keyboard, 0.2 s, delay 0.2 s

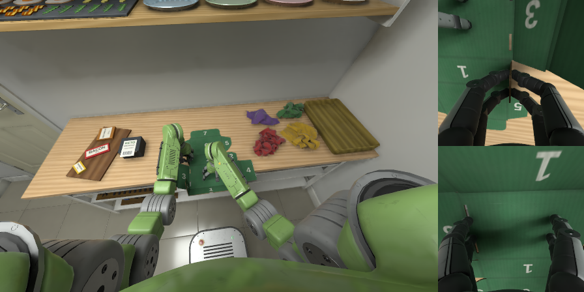R -16 782 339, 0 100 1, -99 0 -13, 126, tips 18 -72 147, 18 73 148, -18 72 147, -18 -72 147. L -186 744 426, 6 100 7, -99 7 -13, 0, tips 19 6 146, 18 -7 146, -18 -8 146, -18 5 146. Base. Camera 1658, 0 82 57, 100 0 0

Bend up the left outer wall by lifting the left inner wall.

R> a1 w22 x2 thumb 1 -7 -2 index 0 8 -2 middle 0 7 -2 ring 0 -8 -3 L> a1 r1 w22 thumb 0 1 1 index 0 -1 1 ring 0 1 1
